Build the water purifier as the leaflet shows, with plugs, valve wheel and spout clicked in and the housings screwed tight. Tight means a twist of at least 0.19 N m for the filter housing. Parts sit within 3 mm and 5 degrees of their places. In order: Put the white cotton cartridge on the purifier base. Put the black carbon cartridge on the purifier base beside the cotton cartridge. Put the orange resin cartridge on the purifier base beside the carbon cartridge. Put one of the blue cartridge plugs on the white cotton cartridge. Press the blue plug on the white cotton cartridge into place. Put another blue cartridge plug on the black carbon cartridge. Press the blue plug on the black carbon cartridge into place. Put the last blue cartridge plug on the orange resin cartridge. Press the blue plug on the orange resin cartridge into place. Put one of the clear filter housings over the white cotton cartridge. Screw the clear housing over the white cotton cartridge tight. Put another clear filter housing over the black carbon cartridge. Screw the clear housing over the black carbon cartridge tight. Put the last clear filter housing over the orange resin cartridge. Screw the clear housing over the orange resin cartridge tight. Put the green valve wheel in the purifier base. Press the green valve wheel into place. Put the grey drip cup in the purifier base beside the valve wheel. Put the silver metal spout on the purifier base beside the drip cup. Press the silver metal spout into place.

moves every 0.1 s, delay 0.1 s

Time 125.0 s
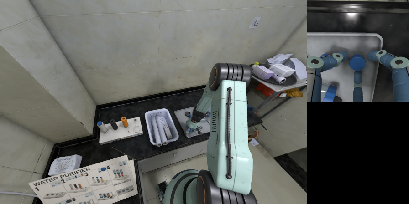C548 R576700353500600500403500525042t500471647i525515647m475515646e566555328 E484548

Rt500506498i492495497m508495497
Rt500513493i483490490m517490490
Rt500521488i474485482m526485482
Rt500523488i473485482m527484482
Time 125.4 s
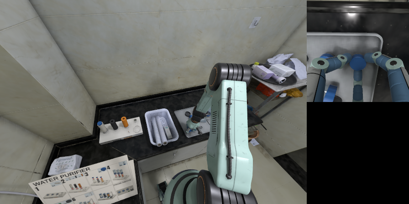C548 R576700353500600500403500525027t500479646i518510646m481511646e566554328 E484548

Rt500522488m526485483
hold
hold
R500490500
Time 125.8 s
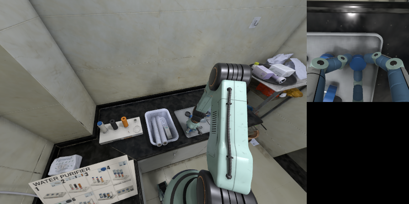C548 R576700353500600500403500525025t500480646i518510646m482511645e566554328 E484548

R500477500
R500461500
R499450500
R492445500
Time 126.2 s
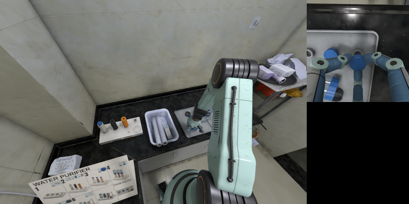C548 R576690353500600500403500525025t500480646i518511646m482511645e565546323 E484548

R482447500
R465460500
R450474501
R442486501
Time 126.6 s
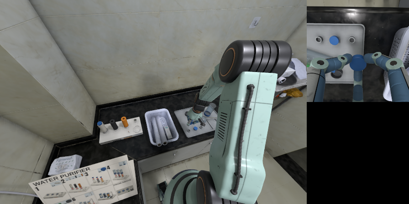C548 R568668353500600501403500525025t500480646i518511646m482511645e557531310 E484548

R439492501
R438496501
R439496501
R439495501500501501500
